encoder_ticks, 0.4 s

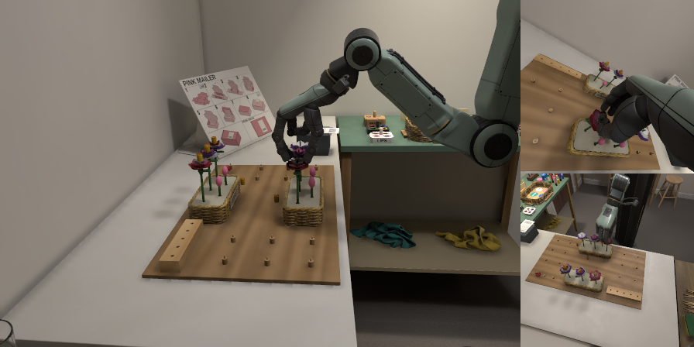R joints -47 4 129 -18 -97 20, 434 310 954, 4 1 -100, 95 32 4, 28, tips 20 33 149, 31 80 150, 9 80 150, -14 49 79. Torso joints 664. Base. Camera -197 1060 1261, 67 -66 -34, -72 -70 -4
1517,2092,3514,1848,950,2279,28,20,33,149,31,80,150,9,80,150,-14,49,79,664,0,0,2048

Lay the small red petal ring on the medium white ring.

1517,2109,3530,1847,918,2269,28,19,33,149,31,80,150,9,80,150,-14,49,79,664,0,0,2048
